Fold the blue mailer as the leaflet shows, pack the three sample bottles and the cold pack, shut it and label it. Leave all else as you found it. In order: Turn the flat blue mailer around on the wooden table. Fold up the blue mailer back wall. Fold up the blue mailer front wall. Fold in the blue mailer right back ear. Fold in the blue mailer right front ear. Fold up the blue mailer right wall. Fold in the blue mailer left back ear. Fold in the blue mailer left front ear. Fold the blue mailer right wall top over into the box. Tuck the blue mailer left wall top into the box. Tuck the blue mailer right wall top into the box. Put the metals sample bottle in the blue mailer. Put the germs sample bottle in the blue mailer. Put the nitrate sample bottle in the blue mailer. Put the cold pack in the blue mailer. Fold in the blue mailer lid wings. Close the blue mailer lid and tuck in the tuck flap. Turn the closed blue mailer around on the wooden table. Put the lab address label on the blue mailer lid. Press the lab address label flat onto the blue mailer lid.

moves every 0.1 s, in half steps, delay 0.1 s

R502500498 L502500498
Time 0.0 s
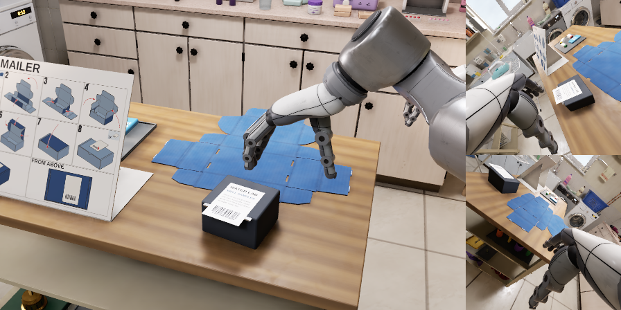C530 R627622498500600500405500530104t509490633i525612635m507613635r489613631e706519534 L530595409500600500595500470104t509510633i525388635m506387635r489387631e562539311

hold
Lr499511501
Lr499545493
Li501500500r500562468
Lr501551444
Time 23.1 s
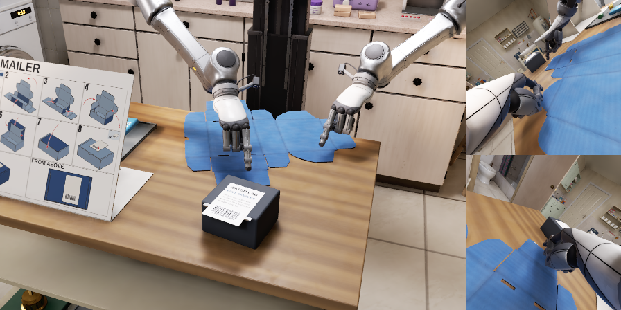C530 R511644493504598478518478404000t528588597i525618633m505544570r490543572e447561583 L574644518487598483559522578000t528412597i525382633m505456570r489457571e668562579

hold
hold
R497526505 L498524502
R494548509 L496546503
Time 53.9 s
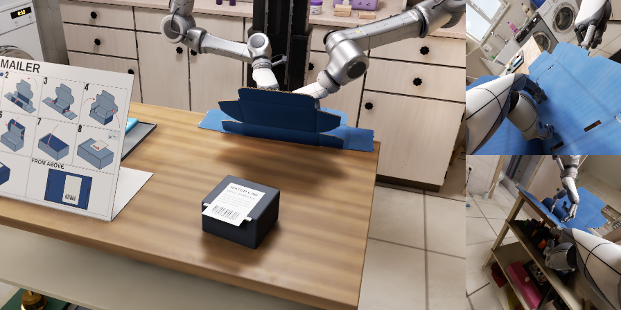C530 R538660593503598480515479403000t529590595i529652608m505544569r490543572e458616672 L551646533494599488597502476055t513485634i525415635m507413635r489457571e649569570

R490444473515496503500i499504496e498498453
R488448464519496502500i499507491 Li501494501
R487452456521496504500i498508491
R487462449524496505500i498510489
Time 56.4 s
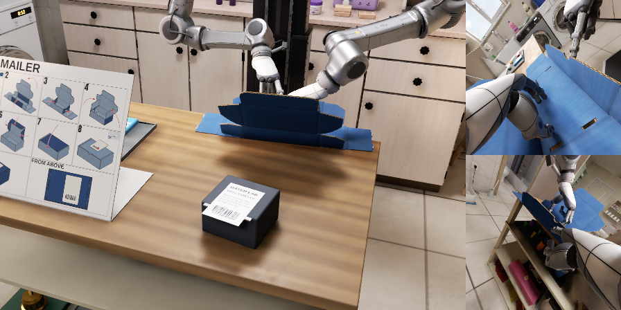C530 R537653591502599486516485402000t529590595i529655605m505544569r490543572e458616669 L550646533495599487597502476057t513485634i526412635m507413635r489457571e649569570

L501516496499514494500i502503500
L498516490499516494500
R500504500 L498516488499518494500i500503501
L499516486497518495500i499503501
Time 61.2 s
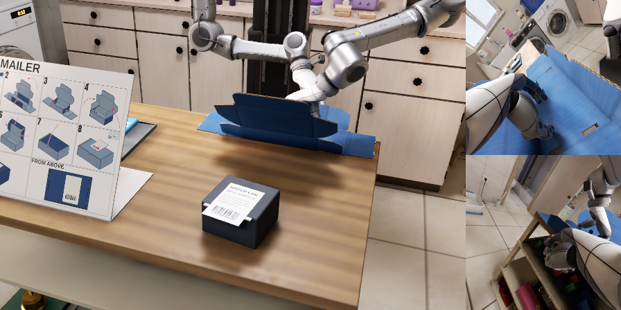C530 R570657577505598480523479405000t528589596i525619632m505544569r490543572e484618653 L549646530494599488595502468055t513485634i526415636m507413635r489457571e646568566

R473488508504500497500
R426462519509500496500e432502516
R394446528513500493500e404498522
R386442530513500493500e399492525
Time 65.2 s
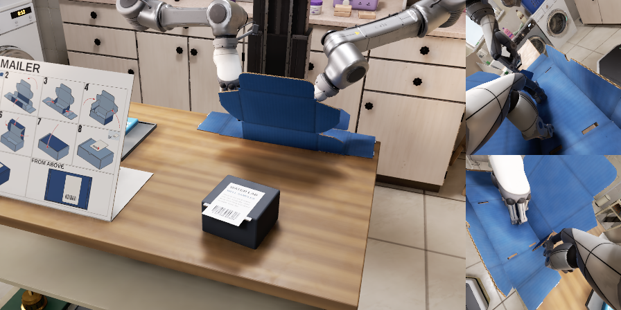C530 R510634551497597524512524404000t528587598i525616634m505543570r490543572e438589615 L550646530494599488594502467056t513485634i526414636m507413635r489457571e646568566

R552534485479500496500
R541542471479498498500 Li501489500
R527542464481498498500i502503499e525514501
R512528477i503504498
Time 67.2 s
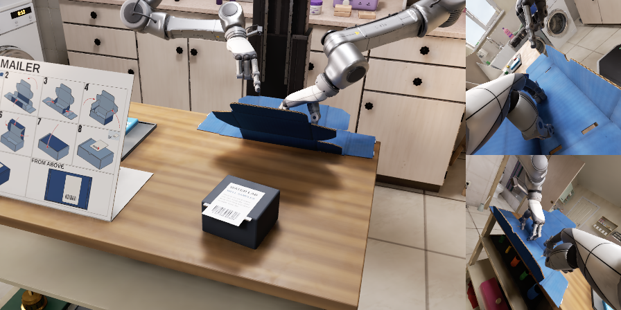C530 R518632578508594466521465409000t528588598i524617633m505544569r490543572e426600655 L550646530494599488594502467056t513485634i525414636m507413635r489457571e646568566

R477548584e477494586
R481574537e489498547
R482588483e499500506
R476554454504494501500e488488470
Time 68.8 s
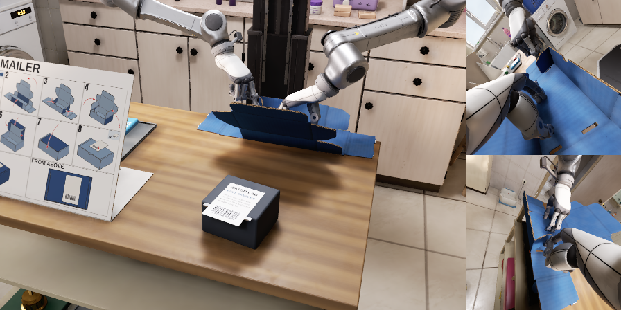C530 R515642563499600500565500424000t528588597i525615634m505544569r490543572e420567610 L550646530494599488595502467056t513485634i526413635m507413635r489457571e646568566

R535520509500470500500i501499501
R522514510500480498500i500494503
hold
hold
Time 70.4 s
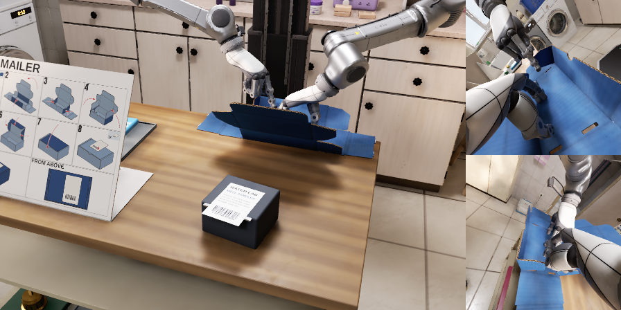C530 R521634555500600500578500437000t528587598i525616633m505543569r490543572e423554599 L550646530494599488595502467056t513485634i526413636m507413635r489457571e646568566

hold
R496502501
hold
R498502500
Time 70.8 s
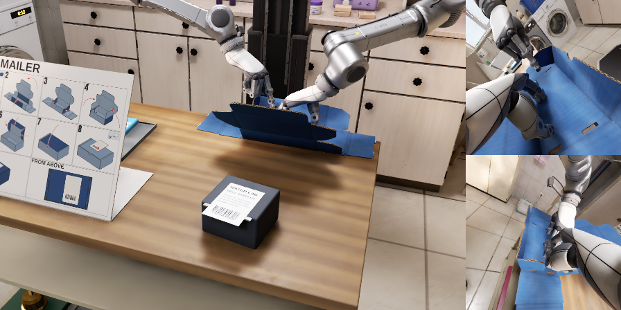C530 R521634555500600500578500437000t528587598i525616633m505543569r490543572e423554599 L550646530494599488595502467056t513485634i526413636m507413635r489457571e646568566

Li501489500
hold
R500496500
R500470500
R498446500
R498460500
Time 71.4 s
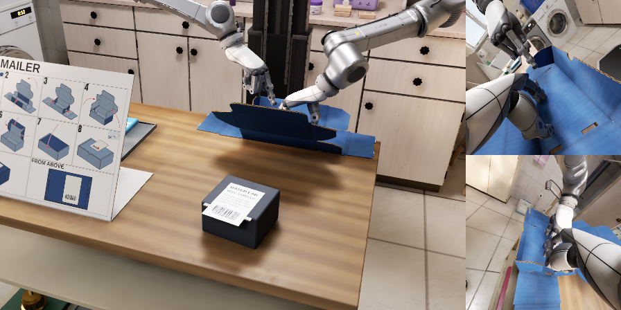C530 R521627555500600500577500437000t528587598i525616633m505543569r490543572e422550598 L550646529494599488595502467056t513485634i526413636m507413635r489457571e646568566

R500488502 Li501490500
hold
hold
R461510529485502495500
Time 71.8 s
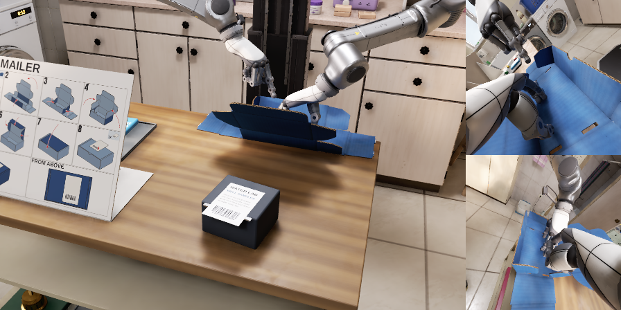C530 R521626555500600500577500437000t528587598i525616633m505543569r490543572e422548598 L550646529494599488595502467056t513485634i526413635m507413635r489457571e646568566

R422518557469504490500
R404522569464506485500e408580668
R406524569464506485500e424574687
R411526565465506487500e446572703
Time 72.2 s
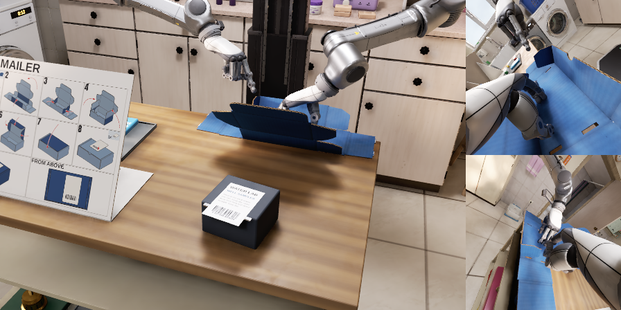C530 R503629567509597476574477437000t528587598i525616633m505543569r490543572e404564631 L549646530494599488595502467056t513485634i526414635m507413635r489457571e646568566

R413526563465506487500e472568712
R420526557467506488500e499562704
R431526549469504490500
R438538544472504492500
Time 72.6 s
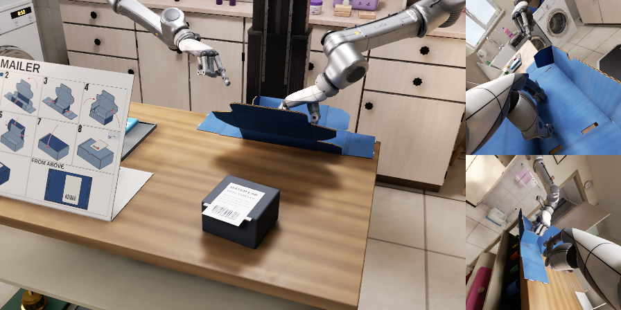C530 R487632578516587453569456442000t528587598i525616633m505543569r490543572e403577674 L550646530494599488595502468056t513485634i526413635m507413635r489457571e646568566

R445570538476504493500
R453600530480504494500
R464612524482504493500
R477604517487506495500
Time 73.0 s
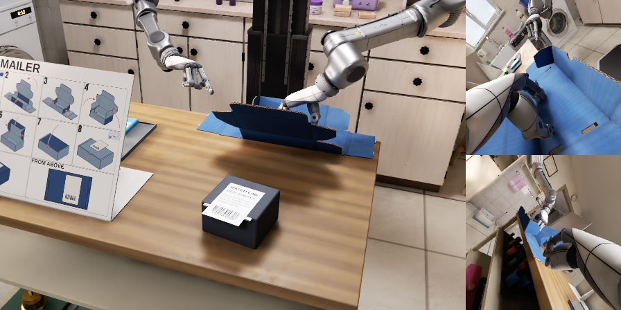C530 R477650584520577439565443449000t528587598i525616633m505543569r490543572e432599704 L550646530494599488595502468056t513485634i525413635m507413635r489457571e646568566

R491578506
R503552493
R511530483500500502500
R519518476
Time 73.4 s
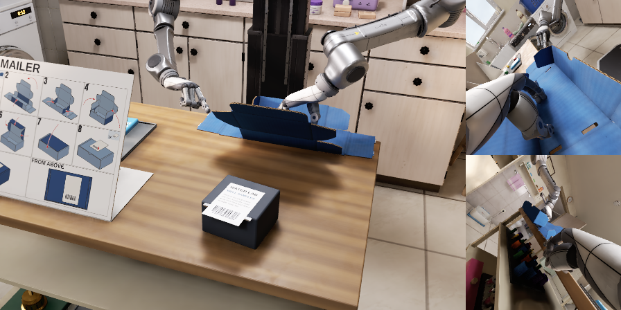C530 R477662583520575437563441450000t528587598i525616633m505543569r490543572e443606703 L550646530494599488595502468056t513485634i526413635m507413635r489457571e646568566

R525508472 Li501490501
R523490471502496500500
R513462475510484500500
R501444473516472499500
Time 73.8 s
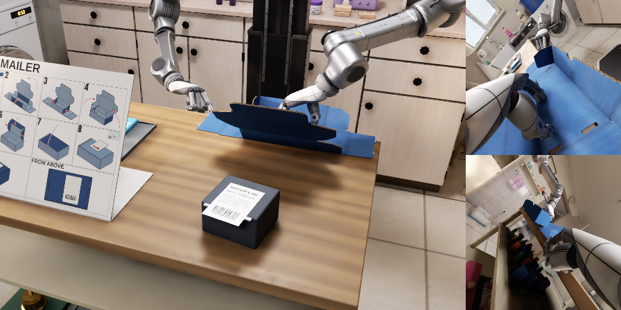C530 R482659577522577440566443451000t528587598i525616633m505543569r490543572e437605695 L550646530494599488595502468056t513485634i525413636m507413635r489457571e646568566

R493444467523466495500
R493446457527462492500i500502500
R500446449529462494500i500503499 Li501491500
R507444445530464496500i500501499
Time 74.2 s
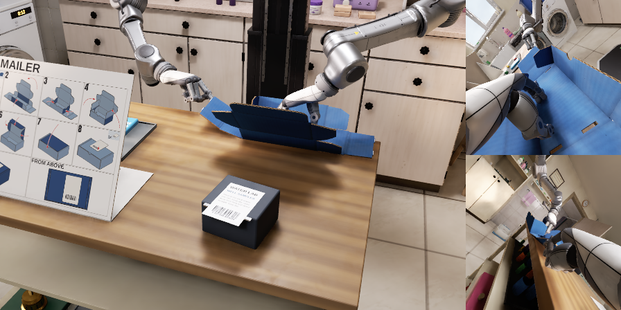C530 R482647569538585463576449461000t528588597i525617633m505544569r490543572e411588668 L549646530494599488595502468056t513485634i526413636m507413635r489457571e646568566

R513444444526466499500i500499500
R522448447518472500500i500497502
R534452458510486500500i499494503 Li501492500
R545458470e506484450
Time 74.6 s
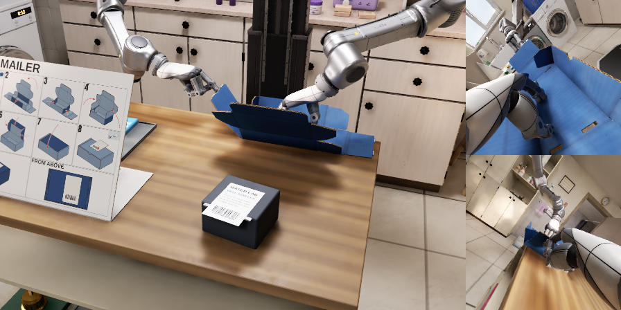C530 R487636558543588483583453469000t528588597i525615634m505544569r490543572e407577643 L549646529494599488595502467056t513485634i526412635m507413635r489457571e646568566

R552464477502498500500i499494502e510492459
R559470480i499494502 Li501493501
R563478479
R563488479i500497501
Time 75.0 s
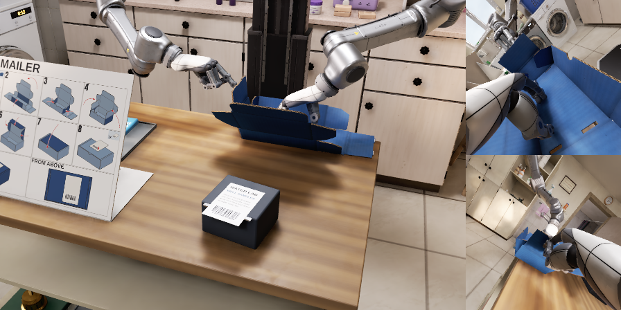C530 R500629553544589484583454469000t528587599i524613635m505543569r490543572e409575633 L549646530494599488595502468056t513485634i526413635m507413635r489457571e646568566

R565496478i501499500
R556490482i502502500
R531460492i502503499
R512436498i502504499
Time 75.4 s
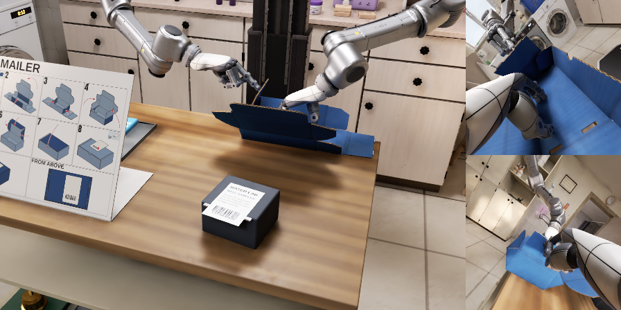C530 R511625550544589484583454469000t528588597i526616634m505544569r490543572e413573625 L549646529494599488595502468056t513485634i526413636m507413635r489457571e646568566

R504428501i501503499
R502442502i499499500 Li501494500
R500470500i499497501
R500494500
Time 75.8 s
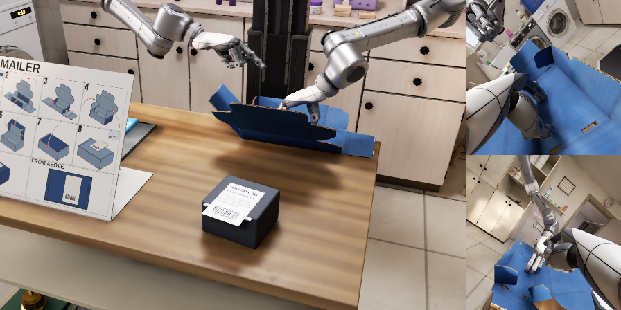C530 R512612550544589484583454469000t528589596i526618633m505544569r490543572e409564622 L549646530494599488595502468056t513485634i526412635m507413635r489457571e646568566

Ri500498501 Li501494501
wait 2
Li501494501
R502502500
Li501495501
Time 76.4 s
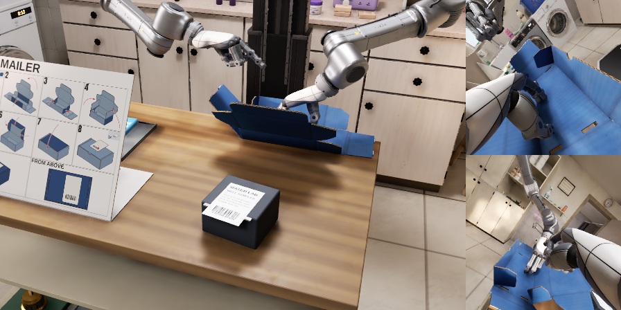C530 R512612549544588484583453469000t528589597i526618633m505544569r490543572e409564621 L549646530494599488595502468056t513485634i526413636m507413635r489457571e646568566

hold
hold
R520502496506514507500t493473525i500470504m500500530
R541502491509528512500t486438537i500469504m501536565
R551500489511532514500t487440530m502541559 L507514503i501494500
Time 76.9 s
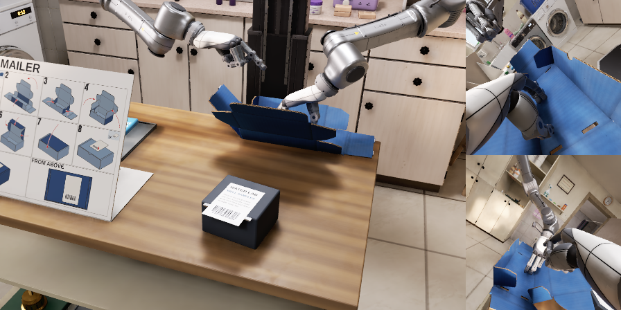C530 R515613549540590484582457462000t525575612i526598637m505540588r490543572e410555614 L549646530494599488595502468056t513485634i526414636m507413635r489457571e646568566

R549498490511530512500t493461512i500491498 L517496505
R541498490509530512500t497481502m501514505 L530474508
R537500492509530514500i500498499e609356394 L536454507500498498500i500501499
R543506489512536520500e634380407 L546454503505486497500i499505499e521476504
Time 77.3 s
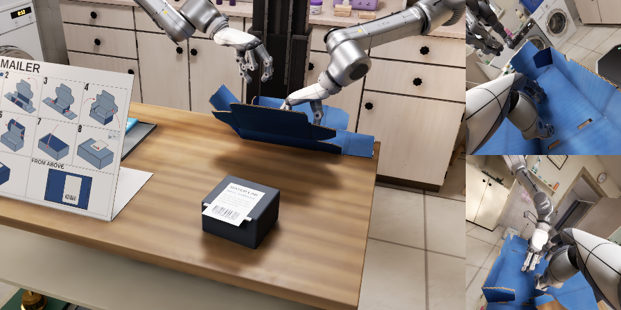C530 R524613545528595483573468440045t514522634i526583635m507583635r490543572e427522588 L554642530495599488595501468059t513485634i526408636m507413635r489457571e651563568

R548516486515544523500t500497500e662398415 L554460497513470495500e542464514
R541532483517548525500e658438437 L564466493519460494500
R532548485515550525500e632478456 L567466488521460494500
R522562489515548523500e608520469 L567468490521460494500
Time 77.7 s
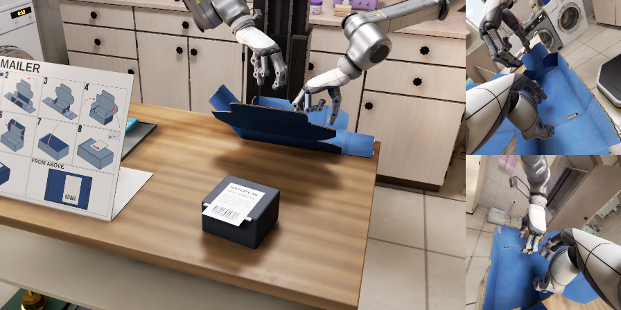C530 R533618541508599489553487416049t513518634i526584635m507583635r490543572e457509574 L567633529501600498600499491056t513485634i525413635m507413635r489457571e661554571

R515574493515542521500e579550479 L567468490519460494500
R513592495510528516500e533602493 L567468488519460494500
R512612498e486656511 L567470488521460494500
R504604501e470650523 L545480493515472495500
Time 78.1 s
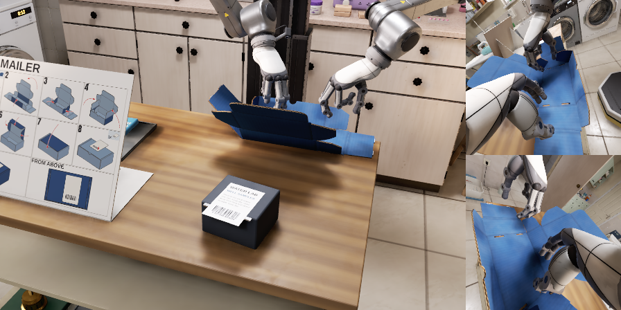C530 R535639539493600499530501404050t513518634i526584635m507583635r490543572e465529573 L584625527503599517597493525056t513485634i525413635m507413635r489457571e669544576

R501576504e473614526 L516492499
R503540505e482568520
R500522508e494532509 L498502502500500500500
R500522508i501502501
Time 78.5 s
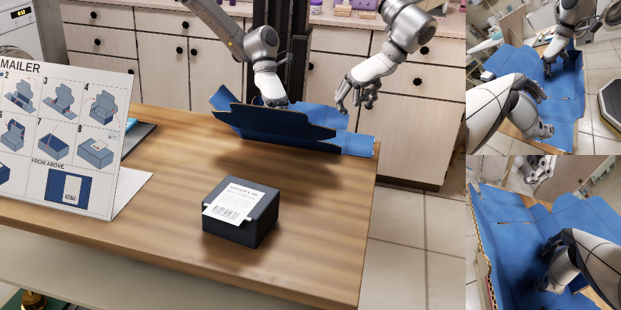C530 R535646539493600497530499404049t513518634i525582635m507583635r490543572e461543576 L586624527503598519595491529056t513485634i525413635m507413635r489457571e670543577

hold
Ri501502501
Ri501503501
Lt502490500i499490500m499510500
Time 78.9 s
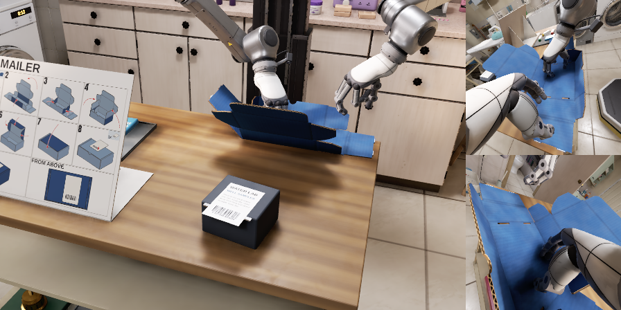C530 R535646539493600497530499405049t513518634i525582635m507583635r490543572e461543576 L586624527503598519595491529056t513485634i525413635m507413635r489457571e670543577

Lt503483502i498493501m500507503
Ri502504502 Lt505473497i499495501m499514496
Rt500500501 Lt507466489i500497501m499514495
Lt507466485i500496501m498514495
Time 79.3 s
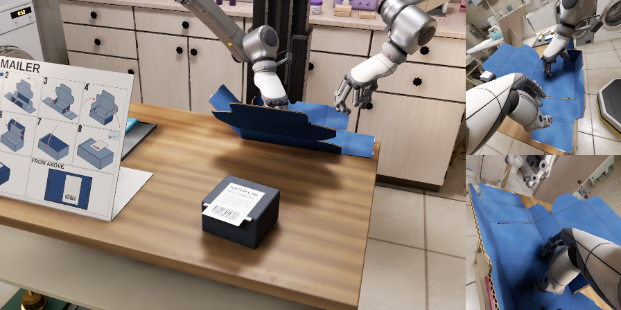C530 R535646539493600496530498404049t513518634i525582636m507583635r490543572e461543576 L586624527503598519595491529023t518456631i524404636m506429632r489457571e670543577

R502524508504500501500i502505501 Lt507470480i500495500m499513493
Lt506474477i500494500m500513493
Ri502506500 Lt505479479i500494499m500512492
Lt504484484i500495500m500511492
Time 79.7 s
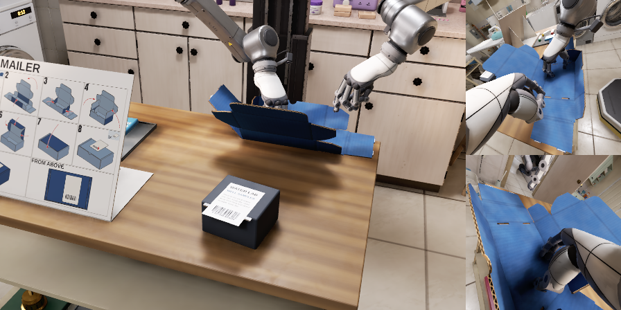C530 R535646539493600496529499404048t513518634i525582636m507583635r490543572e461543576 L586624527503598519595491529000t526419604i524396636m505446624r489457571e670543577

Lt502490490i500495499m500511491
Rt500499500i502506501 Lt501495496i500496499m500510490
Ri502507501 Lt501497496i500496499m500509490
Li500499500m501508490
